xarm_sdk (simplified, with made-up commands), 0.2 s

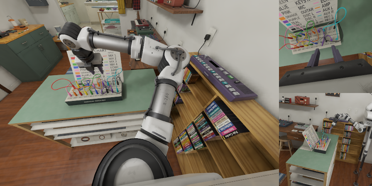R 721 176 1039, 37 0 -93, 1 -100 1, 40. Base. Camera 248 -10 1359, 66 -8 -75, -12 -99 0
arm.set_servo_cartesian([720.8, 176.1, 1039.4, 179.6, -21.8, 0.7])
arm.set_gripper_position(307)
base.move(0.0, 0.0, 0.0)

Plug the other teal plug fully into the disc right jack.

finish()
